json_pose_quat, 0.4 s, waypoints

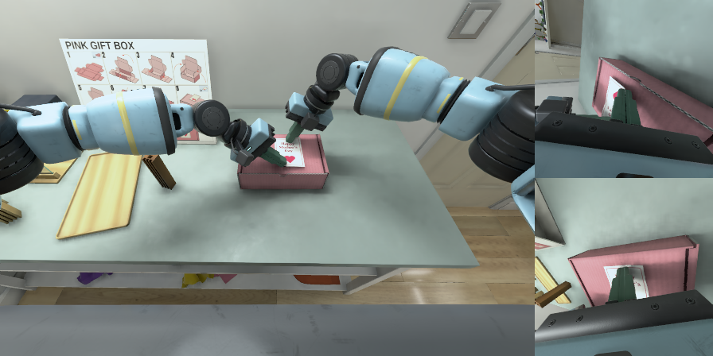R 639 -67 888, 4 40 -92, 1 -92 -40, 0. L 546 -36 891, 4 -74 -67, -5 67 -74, 0. Base. Head 0 53. Camera 194 0 1285, 60 0 -80, 0 -100 0
{"right": {"position": [0.639, -0.067, 0.888], "rotation": [0.205, -0.979, 0.001, -0.023], "gripper": 0.000}, "left": {"position": [0.546, -0.036, 0.891], "rotation": [0.007, -0.032, 0.913, -0.406], "gripper": 0.000}, "base": [0.000, 0.000, 0.000], "head": [-0.001, 0.925]}

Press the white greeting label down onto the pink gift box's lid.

{"right": {"position": [0.639, -0.067, 0.884], "rotation": [0.203, -0.979, 0.002, -0.022]}, "left": {"position": [0.546, -0.039, 0.895], "gripper": 0.012}}
